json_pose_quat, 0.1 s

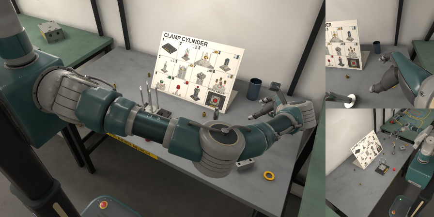R 535 -520 155, 10 66 -75, 99 -16 0, 88, tips 15 -5 124, 23 99 126, 7 98 125, -10 40 66, -22 39 59. Base. Camera -184 -584 771, 61 42 -67, 53 -85 -6
{"arm": {"position": [0.535, -0.520, 0.155], "rotation": [0.232, -0.712, -0.606, -0.269], "gripper": 0.088, "thumb": [0.015, -0.005, 0.124], "index": [0.023, 0.099, 0.126], "middle": [0.007, 0.098, 0.125], "ring": [-0.010, 0.040, 0.066], "little": [-0.022, 0.039, 0.059]}, "base": [0.000, 0.000, 0.000]}

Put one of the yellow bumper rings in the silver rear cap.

{"arm": {"position": [0.537, -0.564, 0.116], "rotation": [0.200, -0.765, -0.543, -0.284], "middle": [0.006, 0.099, 0.125], "little": [-0.021, 0.039, 0.059]}}
